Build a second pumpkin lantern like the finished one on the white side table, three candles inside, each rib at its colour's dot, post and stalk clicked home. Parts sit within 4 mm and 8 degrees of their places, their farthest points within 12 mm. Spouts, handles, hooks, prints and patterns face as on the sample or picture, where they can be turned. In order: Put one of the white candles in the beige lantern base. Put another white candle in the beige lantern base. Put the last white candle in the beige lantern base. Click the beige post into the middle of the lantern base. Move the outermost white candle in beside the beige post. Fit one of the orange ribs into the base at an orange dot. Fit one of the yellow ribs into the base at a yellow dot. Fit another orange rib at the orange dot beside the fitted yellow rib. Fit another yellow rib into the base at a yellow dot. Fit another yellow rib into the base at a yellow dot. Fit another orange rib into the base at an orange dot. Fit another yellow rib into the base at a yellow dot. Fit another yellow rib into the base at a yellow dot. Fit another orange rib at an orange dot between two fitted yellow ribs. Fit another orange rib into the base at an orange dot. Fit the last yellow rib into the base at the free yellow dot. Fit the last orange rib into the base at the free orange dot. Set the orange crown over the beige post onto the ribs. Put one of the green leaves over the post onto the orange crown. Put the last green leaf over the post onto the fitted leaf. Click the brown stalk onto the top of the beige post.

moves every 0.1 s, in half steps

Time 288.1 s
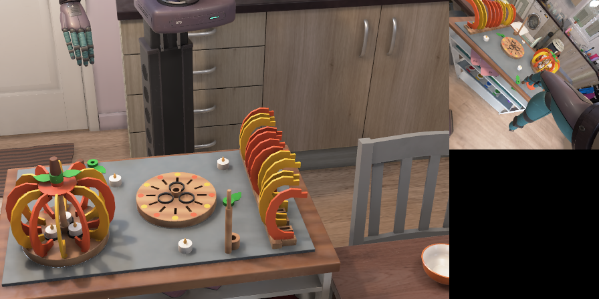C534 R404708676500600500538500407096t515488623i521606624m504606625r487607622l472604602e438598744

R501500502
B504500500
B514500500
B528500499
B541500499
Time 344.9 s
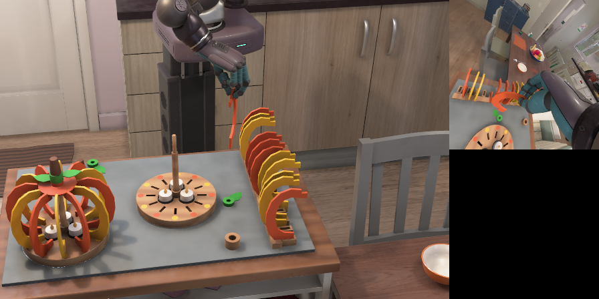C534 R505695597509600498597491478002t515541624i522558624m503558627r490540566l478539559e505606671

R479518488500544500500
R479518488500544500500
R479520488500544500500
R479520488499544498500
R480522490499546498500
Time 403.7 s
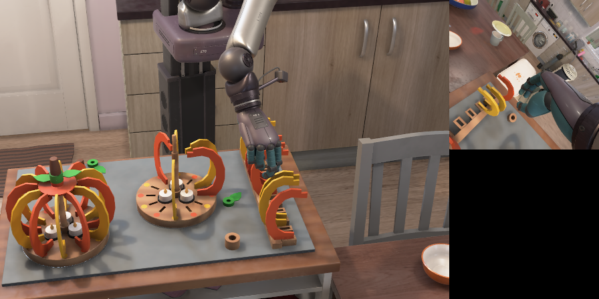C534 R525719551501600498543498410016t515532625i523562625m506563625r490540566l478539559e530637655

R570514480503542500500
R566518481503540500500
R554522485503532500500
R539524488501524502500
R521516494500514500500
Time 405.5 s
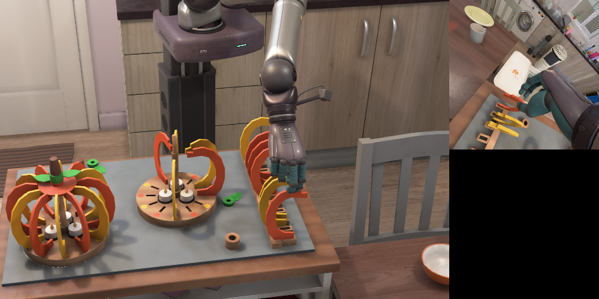C534 R538726547500600500517500401016t515532625i523562625m506563625r490540566l478539559e543651658

R498522501
R498516501
R498512501
hold
R497504502
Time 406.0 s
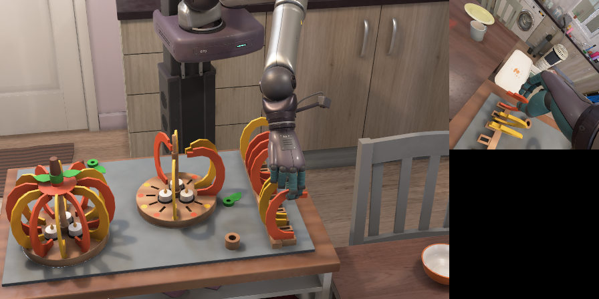C534 R538730547500600500517500401016t515532625i523562625m506563625r490540566l478539559e543652658

R497500502
hold
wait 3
Rt500505500i498497500m499497501
hold
Rt500506499i499496499
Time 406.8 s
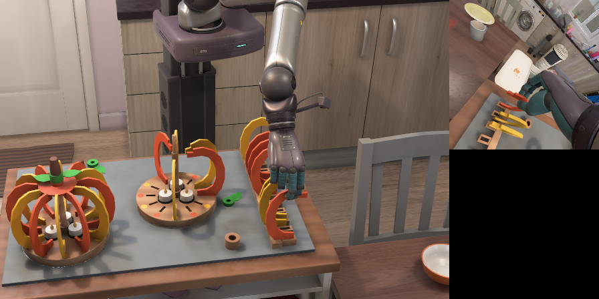C534 R538730547500600500517500401010t515536625i521560625m505560626r490540566l478539559e543652658

Rt501507499i500495499m499497500
Rt501507499i500495499m499497500
Ri499496499m499496499
Rt501508498i499495498m499496499
Rt501510497m499495498
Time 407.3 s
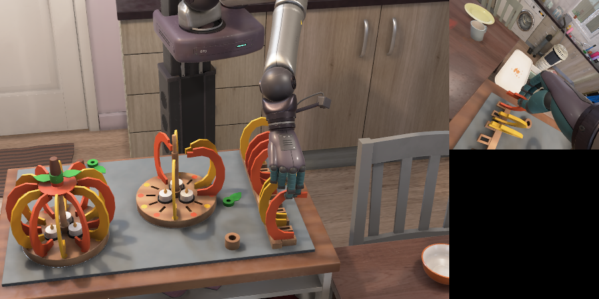C534 R538730547500600499517500401002t515540624i521557624m503557626r490540566l478539559e543652658

Rm500495498
Rt501510497
Rt501510496
Rt500511496m501495497
hold
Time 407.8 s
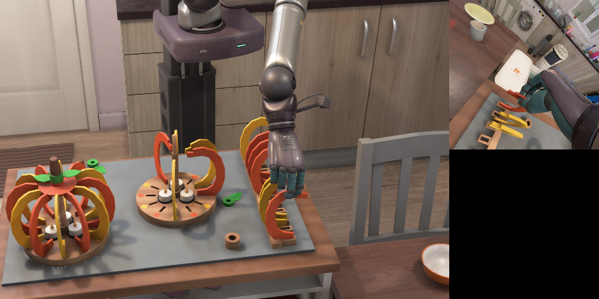C534 R538730547500600500517500401002t515541624i521558625m504557626r490540566l478539559e543652658

R498496501
R498486501499502498500
R497474502496500498500
R497466502493500498500
R497464502492500499500
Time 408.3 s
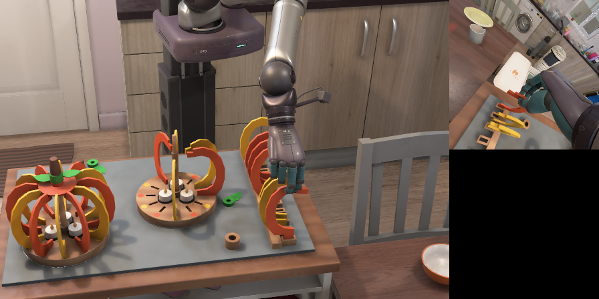C534 R538726547501600497517497401002t515541624i521558625m504557626r490540566l478539559e543650659

R497474502
hold
hold
R498498501
hold
hold
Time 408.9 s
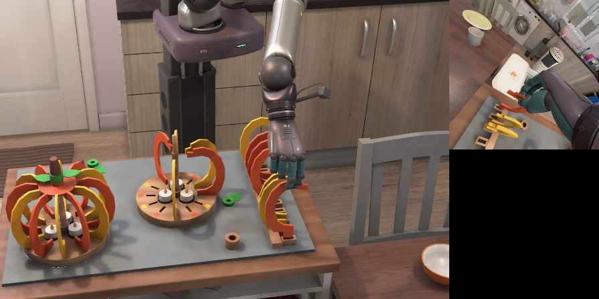C534 R538724547501600495516495401002t515541624i521558625m504557626r490540566l478539559e543648660

hold
R494470502500498500500
R488440504500496500500
R472408509500490500500
R452396516500484500500
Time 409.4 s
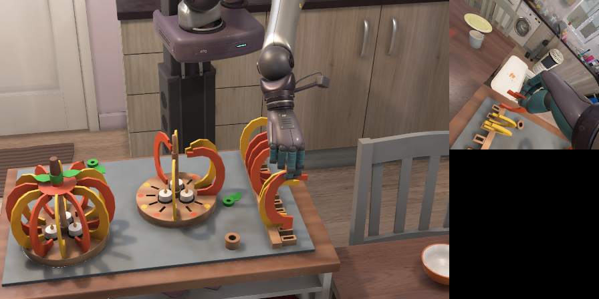C534 R537715548501600495519495402002t515541624i521558625m504557626r490540566l478539559e542644661

R430394520502478499500
R418400524502472499500
R408412527502466499500
R400422530502464499500
R391430532502462499500
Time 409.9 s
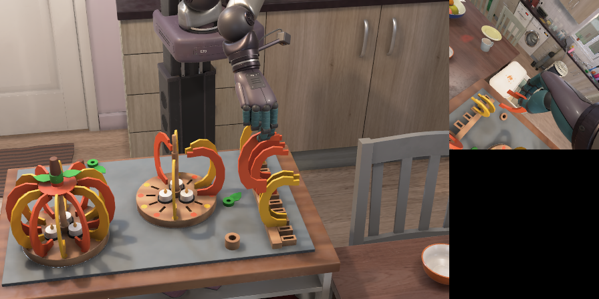C534 R519694553502600496540496409002t515541624i521558625m504557626r490540566l478539559e529627662

R387440536502460499500
R384448535502458499500
R381456535503456500500
R379464536503456500500
R378474537503456500500
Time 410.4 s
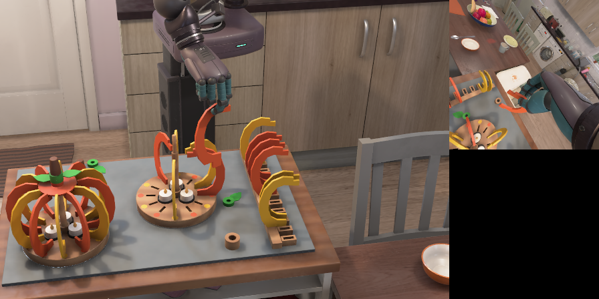C534 R493683560503600498568497426002t515541624i521558625m504557626r490540566l478539559e510620657

R379486539502456499500
R381500538502456499500
R387524536503458500500
R399548532503462500500
R430580523503474500500
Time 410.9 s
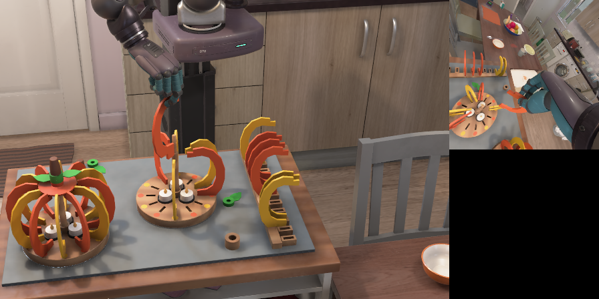C534 R467685568503600501588498453002t515541624i521558625m504557626r490540566l478539559e491624648

R462606513502486499500
R488622507
R498626504
R500618503
R500604503
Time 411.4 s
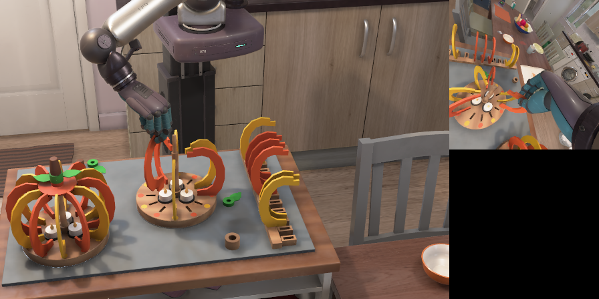C534 R462711569503600502591498458002t515541624i521558625m504557626r490540566l478539559e488635641

R500576503
R500546503
R500522503
R500508503
hold
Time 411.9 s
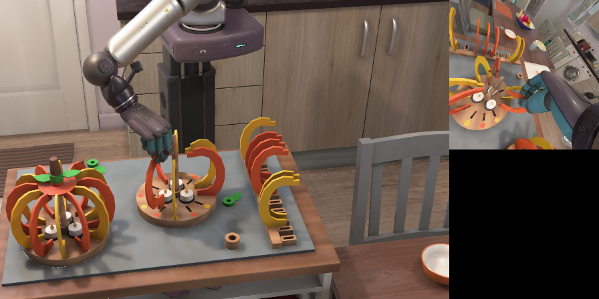C534 R462722570503600502591498458001t515541624i521558625m504557626r490540566l478539559e487640639

hold
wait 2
R502498503
R505498504
hold
hold
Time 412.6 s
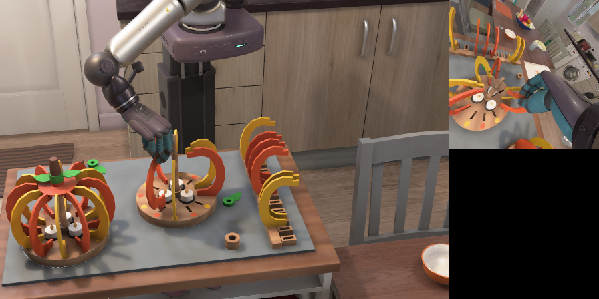C534 R463722570503600502591498458001t515541624i521558625m504557626r490540566l478539559e488639639

hold
R502500503
R502502503
R502506503
R501508504
R500510503
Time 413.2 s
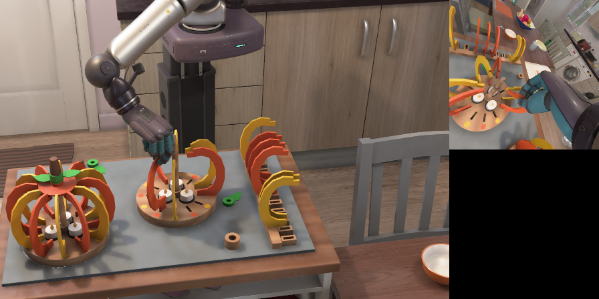C534 R463724570503600502591498458001t515541624i521558625m504557626r490540566l478539559e488640639

R500510503
hold
hold
hold
R501504502
R501510502
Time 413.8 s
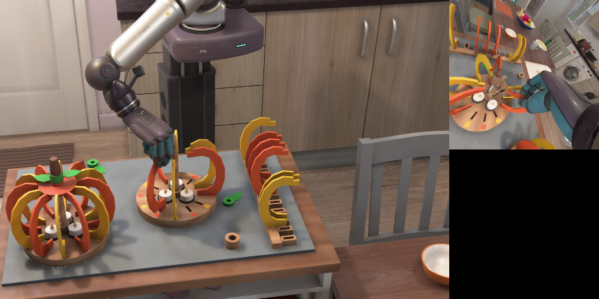C534 R463725570503600502591498458001t515541624i521558625m504557626r490540566l478539559e488640638

R500516503
R498516501
hold
R500504503
hold
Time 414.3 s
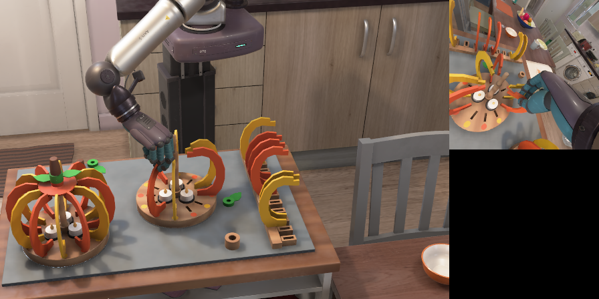C534 R463728570503600502591498458001t515541624i521558625m504557626r490540566l478539559e488642637

hold
hold
Rt499501499i500497499m500499500
R501494502t500499500i500499500m500499500
R501474502t500498500i500502500m500502500
R506452501500502500500t500497500i500505500m500504500
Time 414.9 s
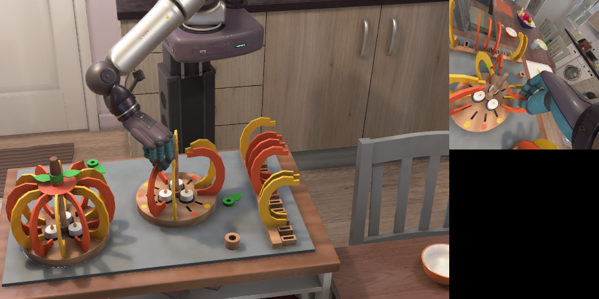C534 R463727570503600502591498458004t515538624i521558625m504557626r490540566l478539559e488641638

R530444497500512500500t500492500i500508500m500507499
R561450491500522500500i501506501m501505500
R590466487498532501500i502501501m502503500
R604480484500538503500
R611492484500540503500
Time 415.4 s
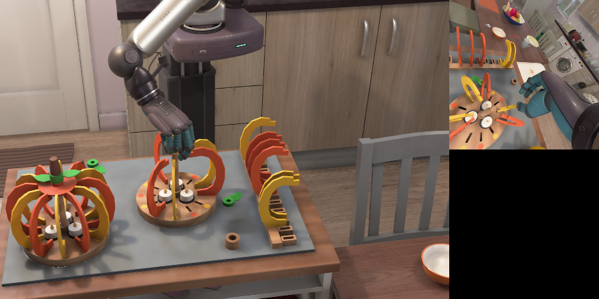C534 R477718567503600501582498443018t515531624i523564626m505563626r490540566l478539559e500633644

R612498483498542501500
R612504483498542501500
R611506484498542501500
R611510484500542503500
R611512481500542503500
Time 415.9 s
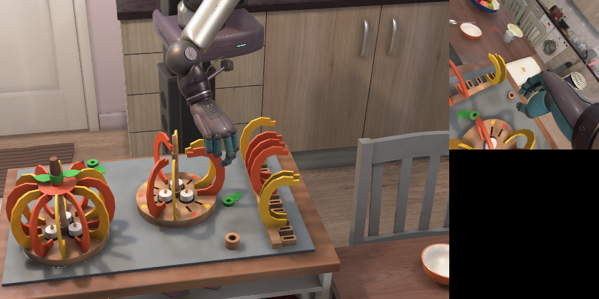C534 R502719563502600500559499419018t515531624i523563626m506563626r490540566l478539559e519629653

R611514481500542503500
R611514481498542501500
R608516484500540500500
R602514483500538500500
R585514486500532500500
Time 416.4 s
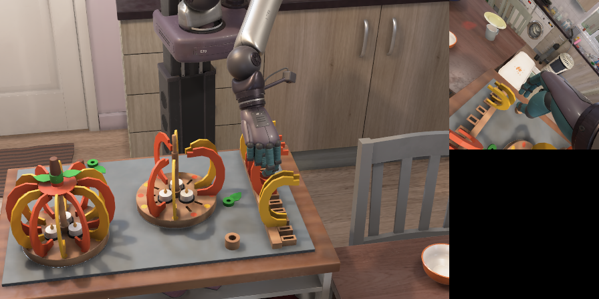C534 R527723558500600500531500405018t515531624i523563626m506563626r490540566l478539559e537636662

R564510489498524501500
R534506495498514501500
hold
R500498500
hold
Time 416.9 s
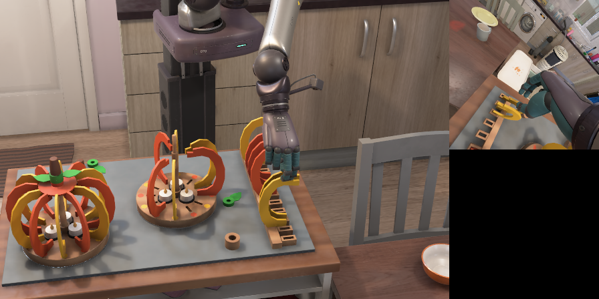C534 R536724557500600500520500402018t515531624i523563626m506563626r490540566l478539559e544642664

hold
hold
hold
R494500502
hold
hold
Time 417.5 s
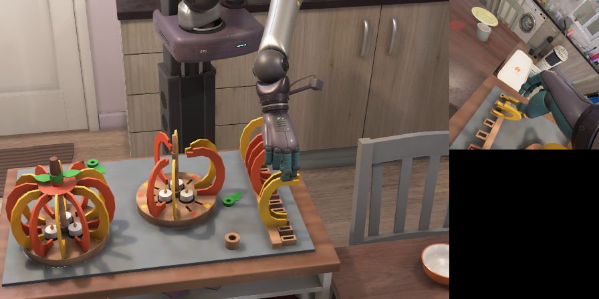C534 R535724557500600500520500402018t515531624i523563626m506563626r490540566l478539559e544642664

R496498501
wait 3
R498506501500502500500
R498514501
R498518501
R498518501
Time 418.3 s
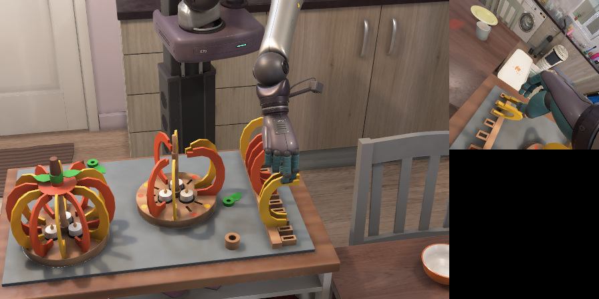C534 R535726557500600500519500402018t515531624i523563626m506563626r490540566l478539559e544643664

R497514500
R498512497
R499512496
R499512496
hold
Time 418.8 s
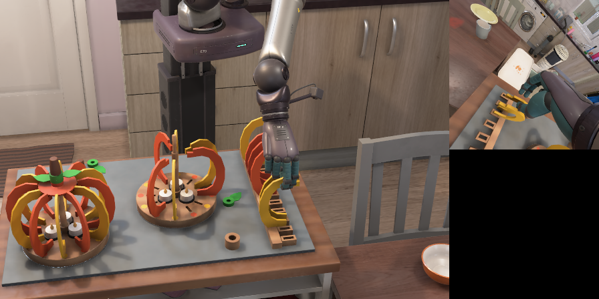C534 R536730556500600500519500402018t515531624i523563626m506563626r490540566l478539559e544645663

hold
hold
Rt500503501i498498500m499497500
Rt500504500i498496499
Rt500505500i499495499
Rt501507499i500495498m499497500
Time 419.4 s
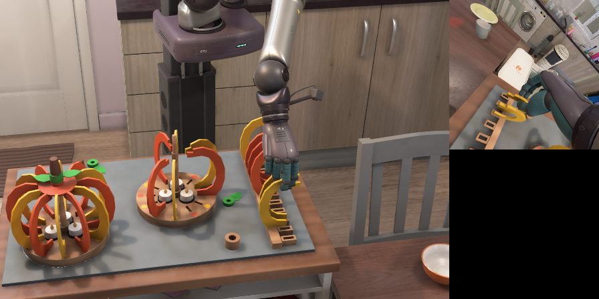C534 R536730556500600500519500402011t515534625i521560625m505561626r490540566l478539559e544645662

Rt501507499i500496499
Rt501507499i499496499m499497500
Rt501507498m500497500
Rt500509498i499496499
Rt500510497m500497500
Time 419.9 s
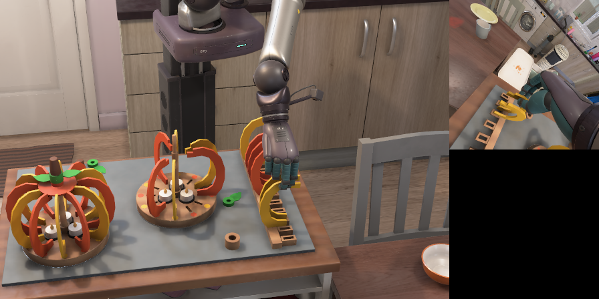C534 R536730556500600500519500402003t516540624i521557624m504558626r490540566l478539559e544645662

Rt500510497i500495498
Rt500510497
Rt499510496m500497499
hold
hold
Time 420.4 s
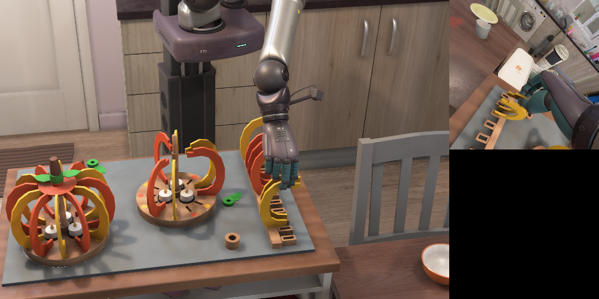C534 R536730556500600500519500402002t515541624i521557624m504558627r490540566l478539559e544645662

R497488502496500498500
R497474502490500497500
R497464502485500496500
R498464504485500496500
R497476502
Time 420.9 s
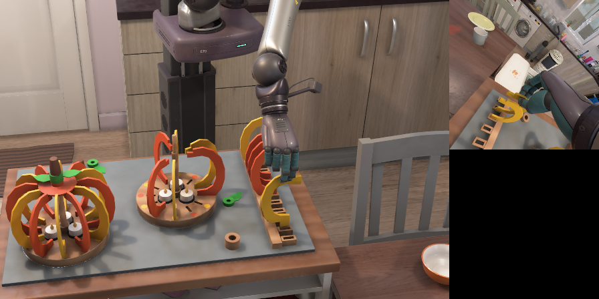C534 R536724556502600492519491402002t515541624i521557624m503558627r490540566l478539559e543640665

R497486502
hold
hold
hold
R497472502
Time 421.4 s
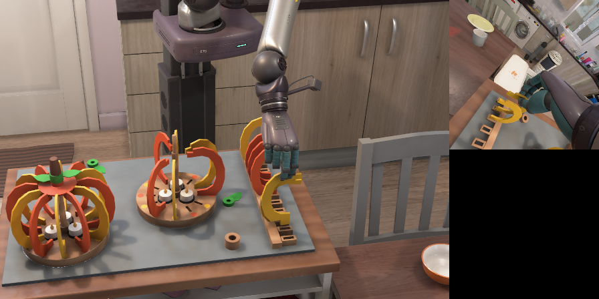C534 R536724556502600491519491402002t515541624i521557624m503558627r490540566l478539559e543639666

R498442501
R497406500
R497386502
R488376504500498500500
R473376508
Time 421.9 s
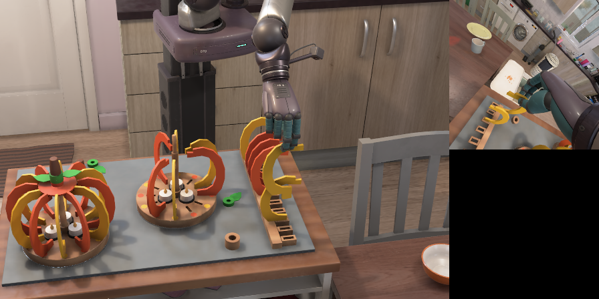C534 R535701556502600491519490402002t515541624i521557624m503558627r490540566l478539559e542632671

R446388515498494501500
R421404522498490501500
R398424527498488501500
R387438530500488500500
R381452532498486501500
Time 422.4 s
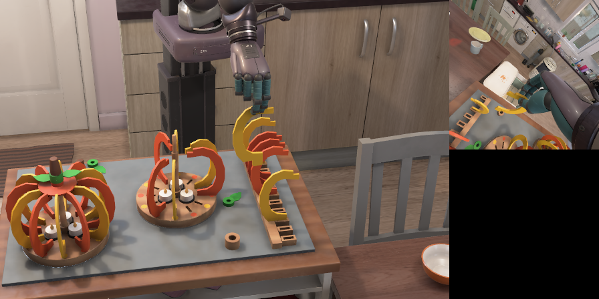C534 R516682561502599490527490404002t515541624i521557624m503558627r490540566l478539559e533620674

R380460533498486501500
R375470534498486501500
R375480534498486501500
R374490535498486501500
R374500535498484501500
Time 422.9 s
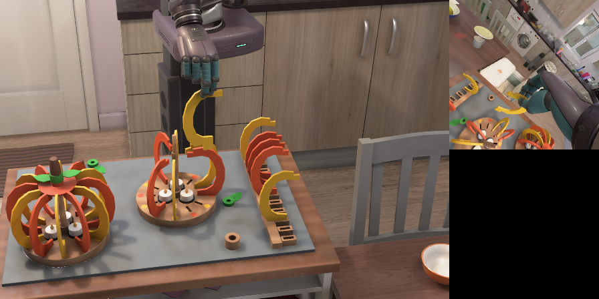C534 R488678568502599488538489408002t515541624i521557624m503558627r490540566l478539559e518611673

R374512535500486500500
R378526534500486500500
R386544531498486501500
R396564528498488501500
R418586524498490501500
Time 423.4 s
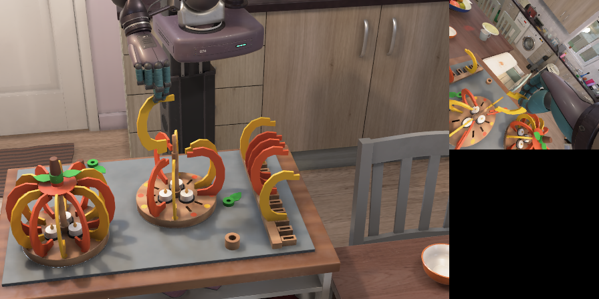C534 R462687575502599488547488413002t515541624i521557624m503558627r490540566l478539559e504611665

R440606517
R468620511500496500500
R486624505
R498618504
R500606503
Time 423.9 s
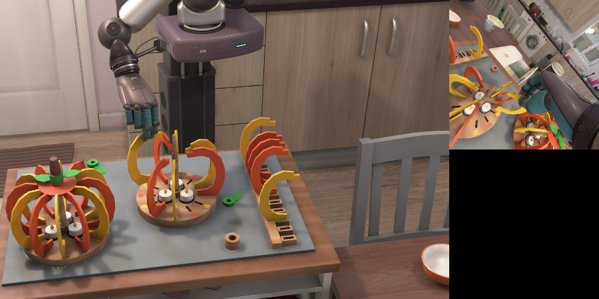C534 R456713576503599488550488414002t515541624i521557624m503558627r490540566l478539559e498620653

R500576503
R498548504
R500522503
hold
hold
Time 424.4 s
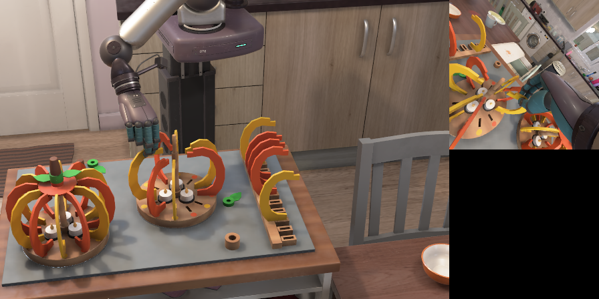C534 R456722576503599488549488414002t515541624i521557624m503558627r490540566l478539559e496625648

hold
hold
hold
R502498503
R504498502
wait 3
R501500502
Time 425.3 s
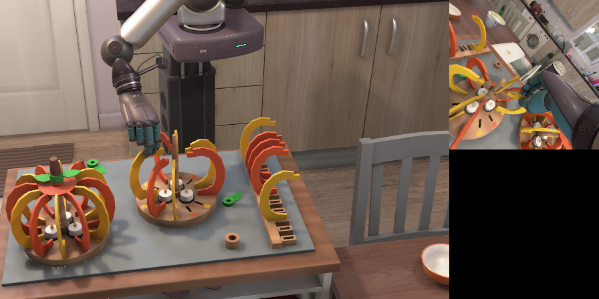C534 R457722576503599488549488414002t515541624i521557624m503558627r490540566l478539559e496625649

R500502500
R500504500
hold
R501504502
R500508503
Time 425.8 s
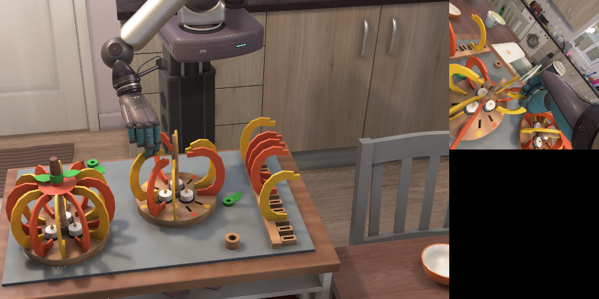C534 R457723576503599488549488414002t515541624i521557624m503558627r490540566l478539559e496626648

R500510503
R500510503
hold
hold
R500498503497500500500
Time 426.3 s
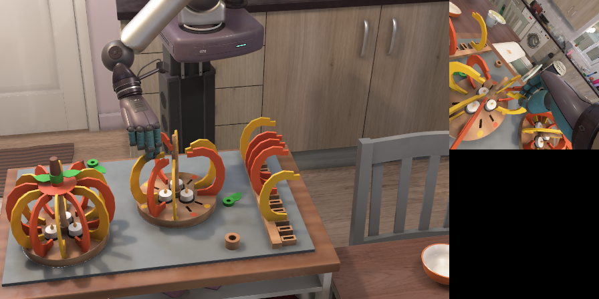C534 R457725576503599488549488414002t515541624i521557624m503558627r490540566l478539559e496626647

hold
hold
R500498503500500500500
R500500503
R498504501
R498510501
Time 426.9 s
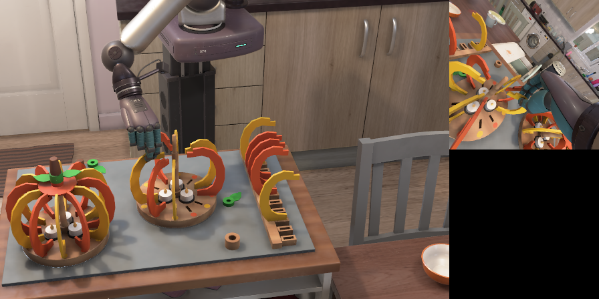C534 R457726576503599487549487414002t515541624i521557624m503558627r490540566l478539559e496627647

R500514503
R500516503
hold
hold
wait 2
Rt499501499i500497499m500498499
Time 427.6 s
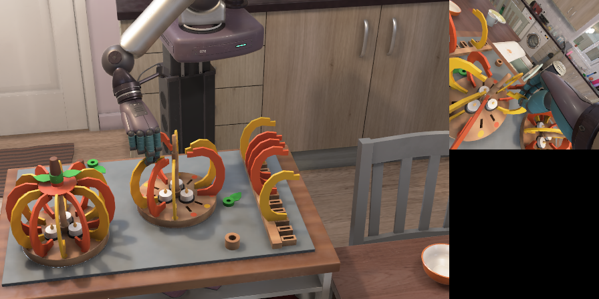C534 R457728576503599487549487414002t515541624i521557624m503558627r490540566l478539559e496628646

R501492502t499500500i500499500m500499500
R501474502t500498500i500502500m500502500
R508452501t500497500i500505500m499505500
R533442497503504500500t500496500i500505500m499505500
R564444492503508500500t500495500m500505500
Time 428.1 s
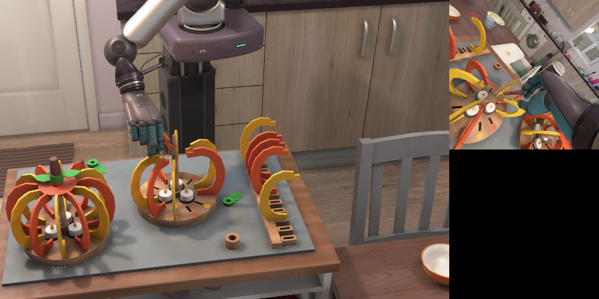C534 R460720576503599488548488413011t515536624i521562624m503563627r490540566l478539559e497624649

R596460488504512502500t500495500i501500501m502502499
R614474484506514501500i502499501m503500499
R622486483506516501500
R622492483506516501500i501500500m502499499
R622498483506516501500t500499500
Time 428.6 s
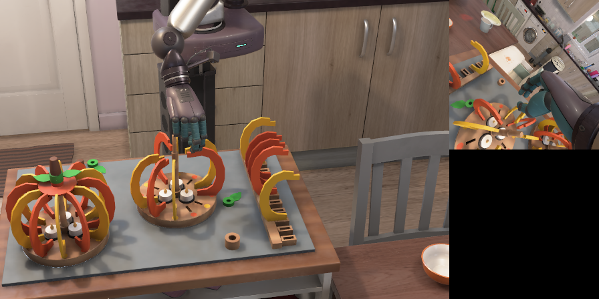C534 R486716572501600492538492408015t515532624i523561625m506563626r490540566l478539559e513619659

R622502483506516501500e575512533
R622506483506516501500
R622510483506516501500
R621510481504516499500
R620514482504516499500
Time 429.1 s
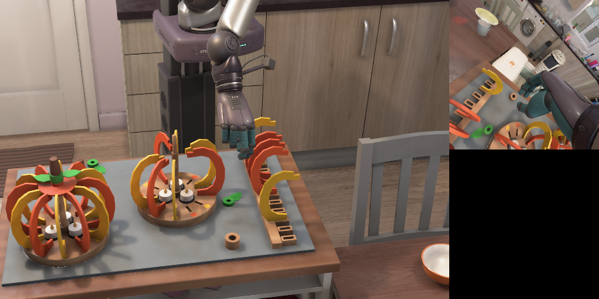C534 R514718567500600497526497404016t515531624i523562625m506563625r490540566l478539559e529623666

R617518482504514499500
R611524484504514499500
R589526488504512499500
R561526491
R532518496502506499500
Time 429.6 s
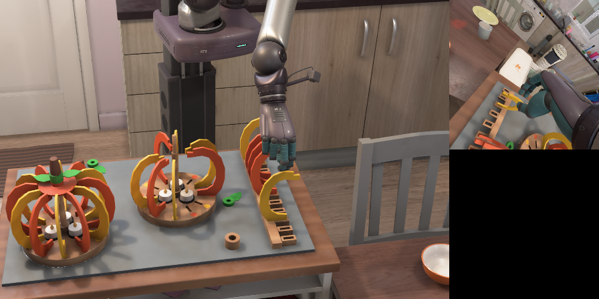C534 R535723564499600500518500402016t515531624i523562625m506563625r490540566l478539559e543634670

hold
hold
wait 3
R496498501
R493498500
hold
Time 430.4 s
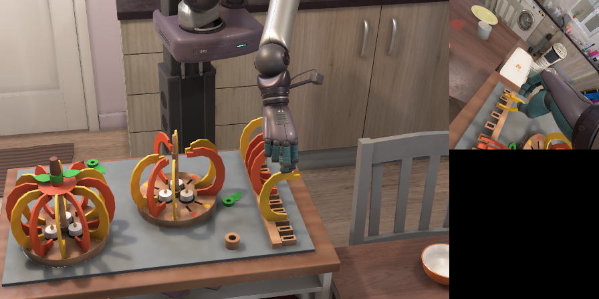C534 R536724564500600500517500401016t515531624i523562625m507563625r490540566l478539559e544636669

hold
hold
R498508501500498500500
R498518501
R497526500500498500500
R497524500
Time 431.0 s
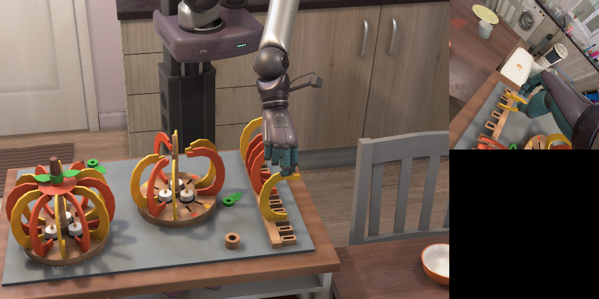C534 R536727564500600500517500402016t515531624i523562625m507563625r490540566l478539559e544637668

R496520501498498501500
R497514502
R497508502
hold
R498500501
